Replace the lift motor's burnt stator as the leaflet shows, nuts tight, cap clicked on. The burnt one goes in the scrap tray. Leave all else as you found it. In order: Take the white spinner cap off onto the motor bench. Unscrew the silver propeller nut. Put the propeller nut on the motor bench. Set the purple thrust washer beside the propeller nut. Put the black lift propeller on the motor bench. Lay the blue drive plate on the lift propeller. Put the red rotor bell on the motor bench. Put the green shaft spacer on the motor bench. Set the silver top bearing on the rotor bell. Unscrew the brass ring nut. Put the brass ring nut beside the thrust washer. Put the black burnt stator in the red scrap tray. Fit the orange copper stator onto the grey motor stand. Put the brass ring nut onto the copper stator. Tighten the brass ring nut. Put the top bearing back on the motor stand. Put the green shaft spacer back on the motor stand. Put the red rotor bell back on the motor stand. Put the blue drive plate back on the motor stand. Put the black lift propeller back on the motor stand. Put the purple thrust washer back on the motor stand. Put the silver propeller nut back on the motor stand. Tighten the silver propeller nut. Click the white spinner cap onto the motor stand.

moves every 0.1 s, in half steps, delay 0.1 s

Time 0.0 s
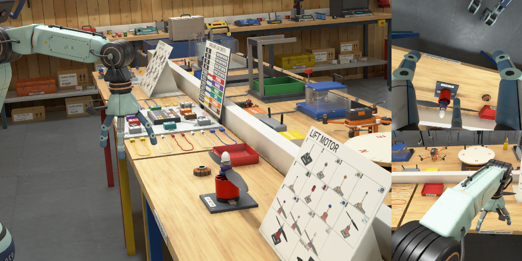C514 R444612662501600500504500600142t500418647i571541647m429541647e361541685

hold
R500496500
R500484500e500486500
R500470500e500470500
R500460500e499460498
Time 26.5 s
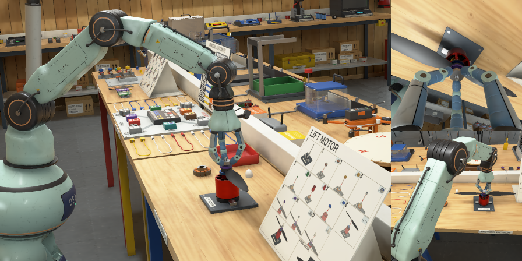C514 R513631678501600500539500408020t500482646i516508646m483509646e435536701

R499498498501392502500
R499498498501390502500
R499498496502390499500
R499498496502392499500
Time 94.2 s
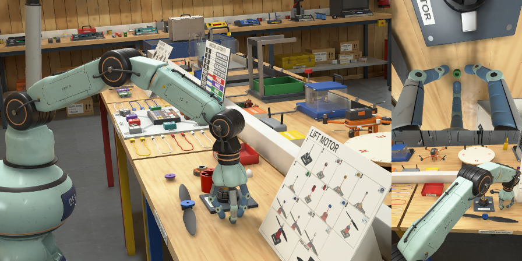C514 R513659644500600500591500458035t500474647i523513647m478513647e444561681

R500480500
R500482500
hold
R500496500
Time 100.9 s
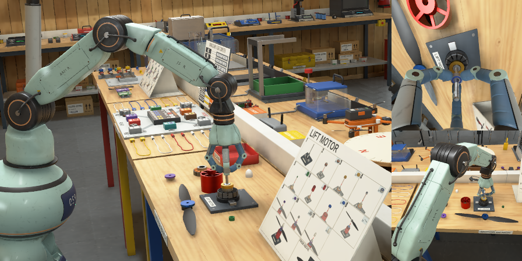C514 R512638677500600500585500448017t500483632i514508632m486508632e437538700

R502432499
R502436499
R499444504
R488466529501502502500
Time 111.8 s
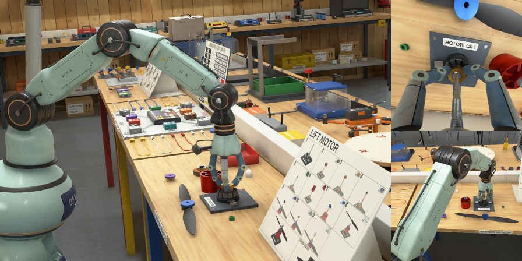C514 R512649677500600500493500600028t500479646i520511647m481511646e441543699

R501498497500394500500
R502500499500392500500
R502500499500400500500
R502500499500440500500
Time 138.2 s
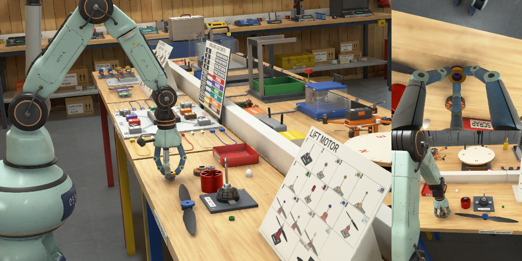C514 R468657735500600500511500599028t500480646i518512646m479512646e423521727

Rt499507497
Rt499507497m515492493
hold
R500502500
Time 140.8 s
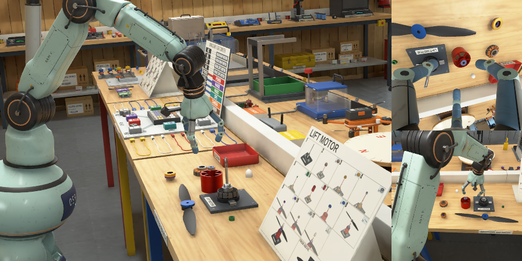C514 R499621690509597523538475589081t500451647i542524647m458524647e422522701

R554512418509514495500
R548528426508512493500
R531560457
R510586486501502497500
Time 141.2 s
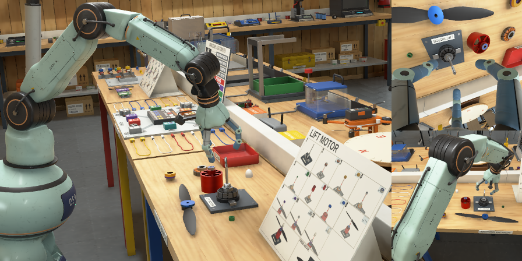C514 R510625673515595528545468583081t500451647i542524647m458524647e430534691

R501590502
R499578503
R498556501
R498538501
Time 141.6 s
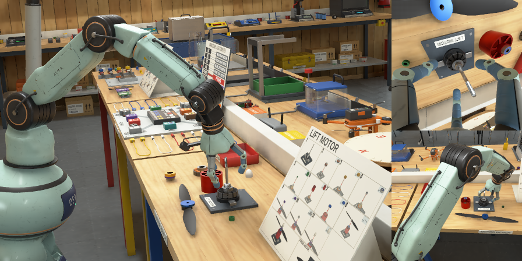C514 R510643672515595529545467583081t500451647i542524647m458524647e435540689

R498520501
hold
R500500500
hold
Rt500511500
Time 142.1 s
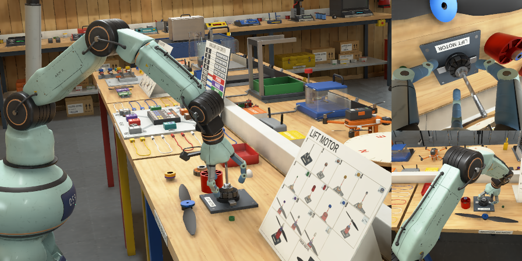C514 R510647672515595529545468583081t500451647i542524647m458524647e435541688

Rt500515500
Rt500515500
Rt500512500
hold
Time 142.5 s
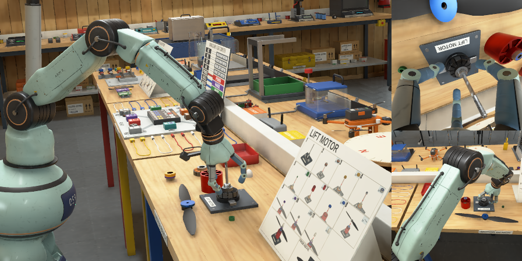C514 R510647672515595528545468583071t500467647i542524647m458524647e435541688

hold
hold
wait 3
R500520500
R500540500
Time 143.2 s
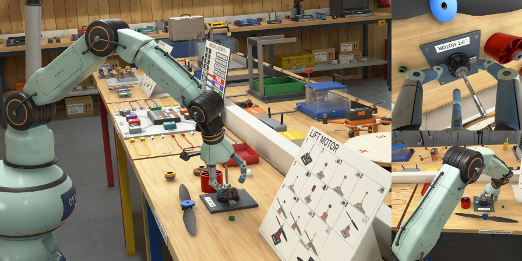C514 R510647672515595528545468583068t500471647i542524647m458524647e435541688

R501542502
R500532500
R500518500
hold
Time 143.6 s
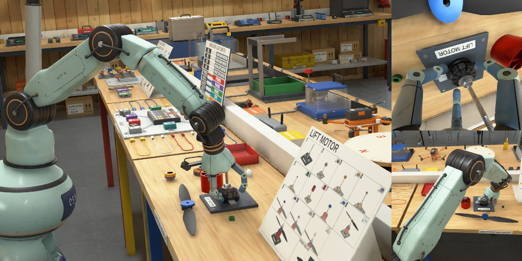C514 R510655673515595529545468583068t500471647i542524647m458524647e438545687

R500500500
hold
Ri492495500m508495500
Ri492495502m509495502
Ri490494501m510494501
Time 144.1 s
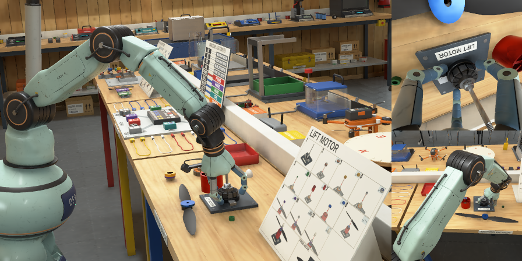C514 R510655673515595528545468583064t500471647i539523647m461523647e438546687

Ri490494501m510494501
Ri489494500m512493500
Ri488494499m512494499
hold
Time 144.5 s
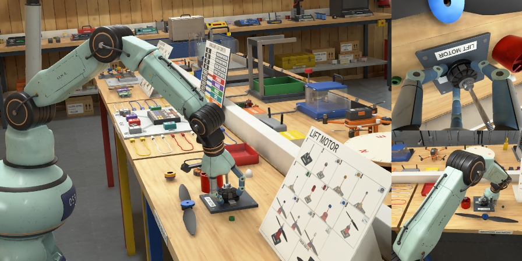C514 R510655673516595529545468583055t500471647i535519649m466518649e438546687

Ri488496498m511496498
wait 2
R499480498
R499456498
R499436498
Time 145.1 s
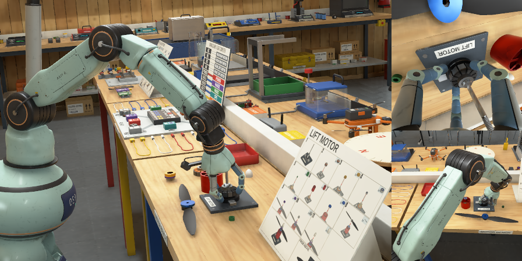C514 R510651673515595529545468583054t500471647i535518649m466517649e437543688

R499428498
R499426498
R500430500
R500428500
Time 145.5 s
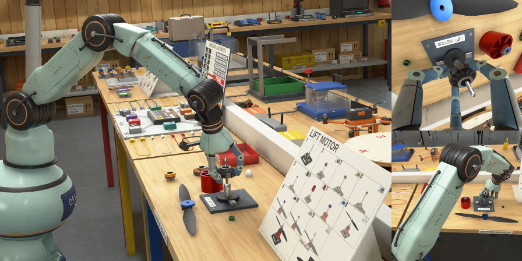C514 R510635672516595528545468583053t500471647i534516649m466516649e432536690

R500430500
R500436500
R501446504
R503468530
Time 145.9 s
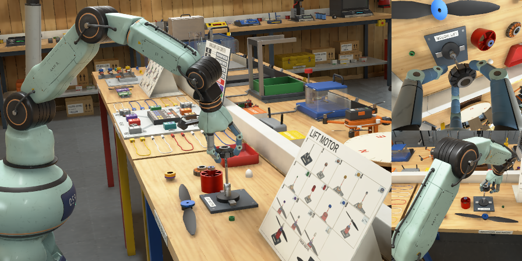C514 R510622673515595528545468583053t500471647i534516649m466516649e428531692

R506486561498498501500
R509496577
R508496579498496501500
R508498587498496501500
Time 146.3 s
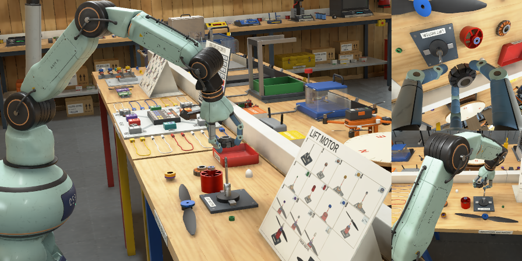C514 R512620688515595527544469584053t500471647i534516649m465516649e428528699

R509500596499496503500
R511502603499496503500
R511502603498496501500
R510502601498496501500
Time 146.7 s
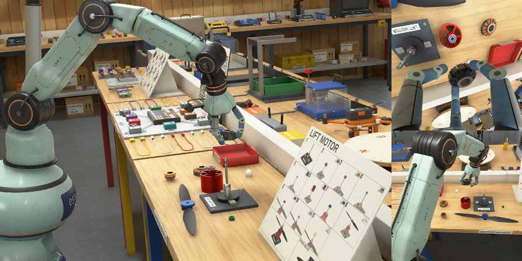C514 R514621710512596526542472586053t500471647i534516649m465516649e428526709

R510504601498496501500
R510506601498496501500
R510506601498496501500
R509510602498496501500
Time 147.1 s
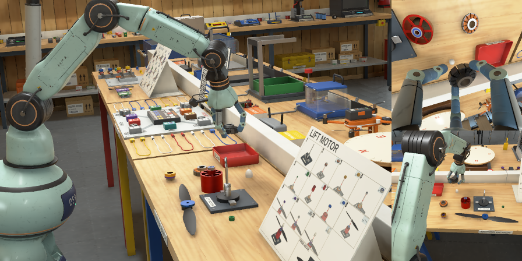C514 R517622730511596524540473588053t500471647i534516649m465516649e430527716

R508514600498496501500
R510516601498496501500
R510518600498496501500
R510524600498496501500
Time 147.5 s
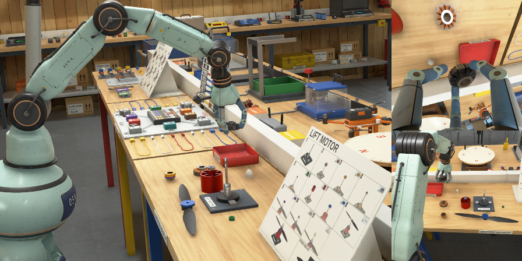C514 R519626755509597522537476590053t500471647i534516649m465516649e434532728

R511530595498496501500
R510542593498496501500
R509552583498496501500
R505558563498496501500
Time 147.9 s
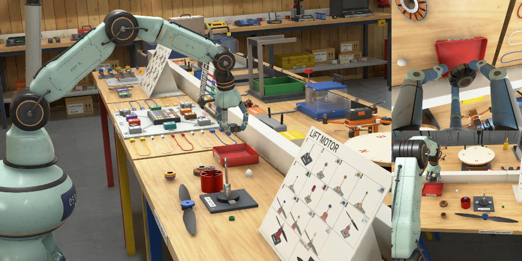C514 R521635775507598520535479591053t500471647i534516649m465516649e440542739

R502558541500496500500
R502550520
R501536504
R499518498
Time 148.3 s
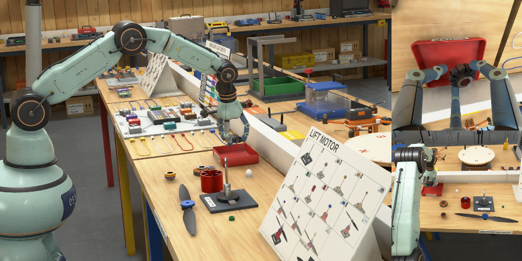C514 R522645780507598520533479592053t500471647i534516649m465516649e443548743

hold
hold
R500498500
hold
R497506499
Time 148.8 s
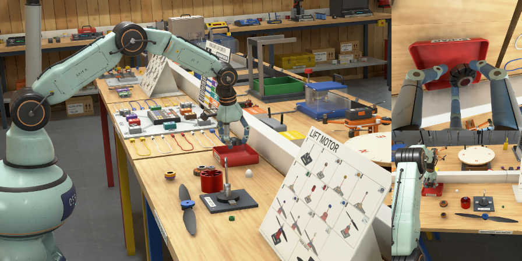C514 R522647780507598520533479592053t500471647i534516649m465516649e443548743

R494520494
R495534491
R498544494
R499542498
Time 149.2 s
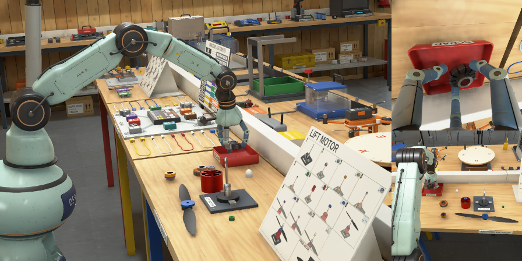C514 R521652779507598520533479592053t500471647i534516649m465516649e445551742

R498534501
R498518501499500498500
hold
hold
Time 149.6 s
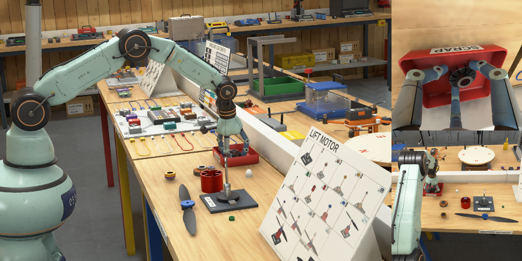C514 R521658779507598519533479592053t500473646i534516649m465516649e446553743

hold
Rt500497501i514508500m486508500
Rt500496501i516509500m484509500
Rt500495501i517510500m483510500
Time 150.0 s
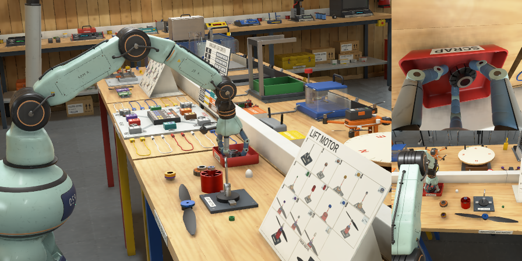C514 R521658779507598519533479592058t500473646i537519650m462518650e446553743

R501504502t500495501m489506499
Rt500495502i501500500m499500500
Ri496498500m504498500
Rt500496502i495497500m505497500
